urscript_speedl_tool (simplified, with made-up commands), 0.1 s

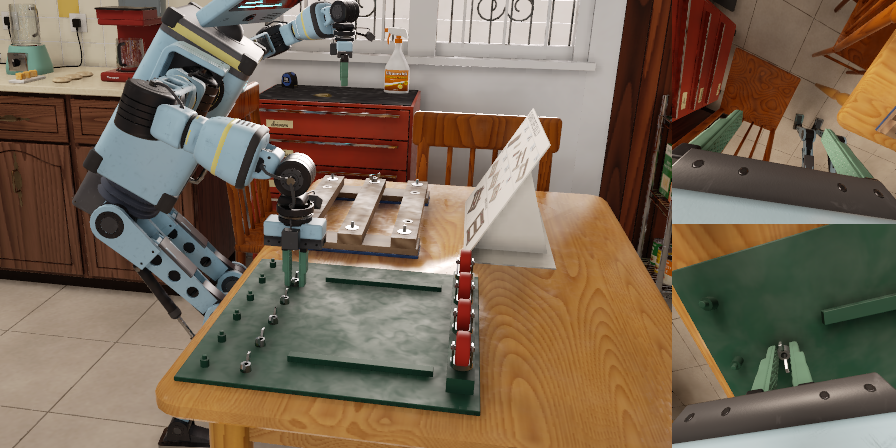R -69 558 1267, 0 100 0, 98 0 -18, 17. L 30 319 2304, 0 100 0, 2 0 -100, 110. Base. Camera 1338, 1 33 94, 100 -2 0

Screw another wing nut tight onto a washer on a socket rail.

right: speedl(in_tool([0.001, -0.005, -0.113, 0.00, 0.00, 0.00]), a=5)
right: rq_move(236)
left: speedl(in_tool([0.000, 0.000, 0.000, 0.00, 0.00, 0.00]), a=5)
left: rq_move(0)
set_base([0.000, 0.000, 0.00])
